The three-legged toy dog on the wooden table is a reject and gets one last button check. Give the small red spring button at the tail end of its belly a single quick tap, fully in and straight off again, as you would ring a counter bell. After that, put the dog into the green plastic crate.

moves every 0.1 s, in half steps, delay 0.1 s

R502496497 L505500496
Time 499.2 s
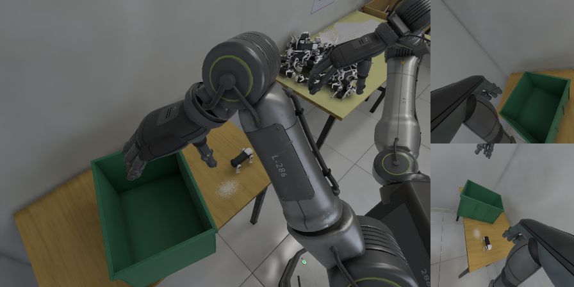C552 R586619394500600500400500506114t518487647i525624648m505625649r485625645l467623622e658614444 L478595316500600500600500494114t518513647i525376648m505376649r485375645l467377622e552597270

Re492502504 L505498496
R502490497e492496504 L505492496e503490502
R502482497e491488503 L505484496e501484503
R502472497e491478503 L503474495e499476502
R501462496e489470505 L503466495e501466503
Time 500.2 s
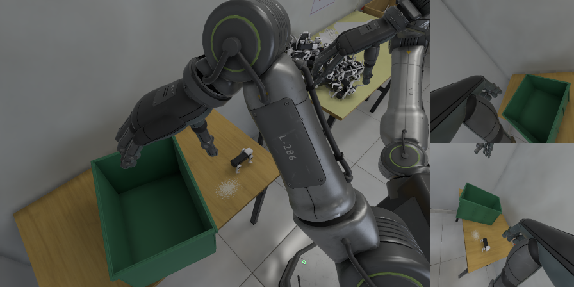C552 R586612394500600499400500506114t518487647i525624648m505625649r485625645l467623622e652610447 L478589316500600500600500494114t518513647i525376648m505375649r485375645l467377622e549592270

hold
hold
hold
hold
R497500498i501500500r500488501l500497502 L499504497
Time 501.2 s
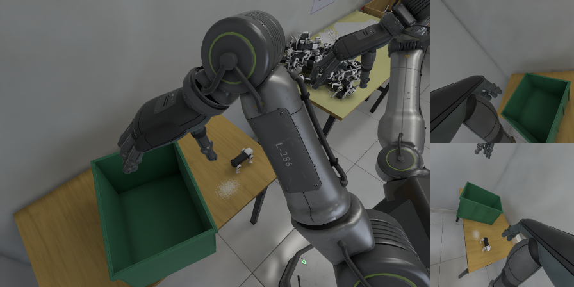C552 R586613394500600500400500506114t518487647i528624648m507625649r488547586l475544589e658609444 L478590316500600500600500494114t518513647i525376648m505375649r485375645l467377622e552591270

Rl500501485
Ri500499500l500501494
R487512498499500497500t500503501i500494501m500496500 L497510498503502499500
R462534503498500492500t500507501i500491501m500493500 L483526503508506498500
R432562508497500486500t500510501i500490500m500490500e389548541 L470546506515512496500
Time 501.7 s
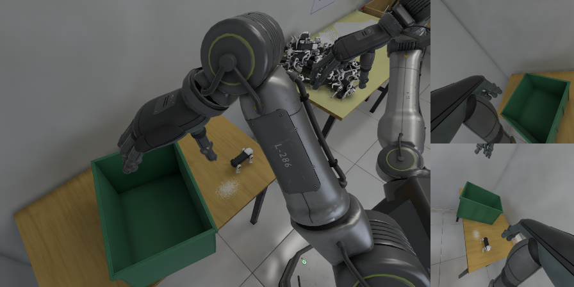C552 R584615395502600499400502506110t518491648i528617650m507621649r488547579l474546572e654610446 L477591316500600501600500493114t518513647i525376648m505375649r485375645l467377622e550593270

R412584509497502483500t500510500i500490500m500490500r500501499e371560542 L458562508521516494500
R405600506496504485500t500510500i500490500m500490500e357576542 L455568506523518494500
R404608504497508486500t500510500i500496500m500495500e361590533 L457572503527520496500
R407614503498510489500t500505500i500497500m500495500 L463572502530522498500
R410618503500512493500t499500500i500501500m500499500 L464576500532522499500
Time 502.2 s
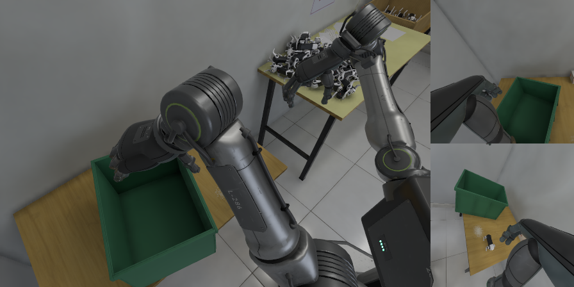C552 R565636397513599495401514510082t518506648i528605649m507608649r488548578l474546571e626626454 L467605319504598517598499479114t518513647i525376648m505375649r485375645l467377622e535612262

R411624504502512494500t500507500i500495500m500495500r500500499l501501499 L463582502533522500500
R416626504501514496500t500500499i500500499m500499500r500500501 L466584501535520502500
R423626507501514498500t500502500i500499500m500498500r500500501 L471584500534520503500
R433620506502514501500t500498500m500499500 L475580498532518502500
R448606506501512503500 L481570497529516503500
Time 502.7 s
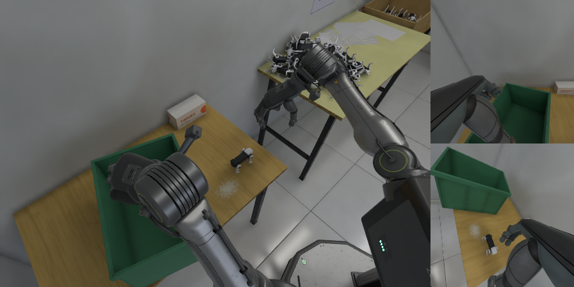C552 R548661398517598493403518518078t518508648i528604649m507605649r488548579l475547571e608646455 L460621321507593537594507466114t518513647i525376648m505375649r485375645l467377622e525634255

R461584505501510503500 L487556498525512502500
R476558503501508503500 L492540497519508500500
R487532501
R497512501
L504500498
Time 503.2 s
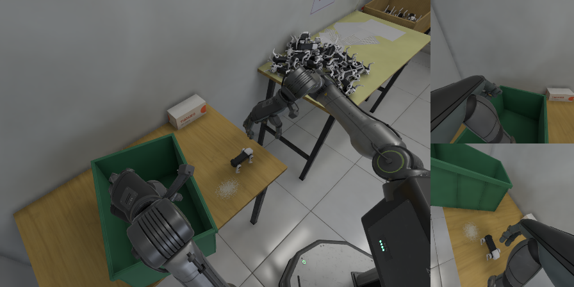C552 R540676399516598492404517524078t518508648i528603649m507604649r488548579l475547571e603662454 L457631322509586550591513461114t518513647i525376648m505375649r485375645l467377622e522651248

R503498499502500501500
hold
hold
L502498497
R504496498 L503496495
R505494496 L504496493
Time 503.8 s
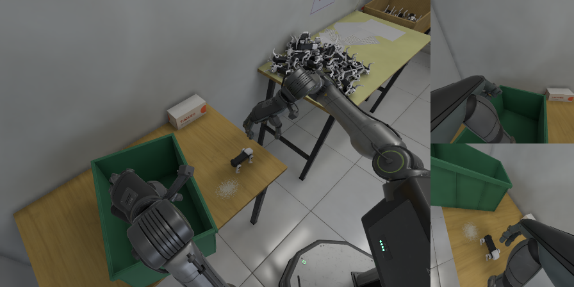C552 R541676399516599493404517524078t518508648i528603649m507604649r488548579l475547571e603663454 L457631322509586550591513461114t518513647i525376648m505375649r485375645l467377622e522652248

hold
hold
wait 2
R501494498 L504494498
R501488498e492500497 L504488498e501488503
R502478497e494490498 L504478498e501478503
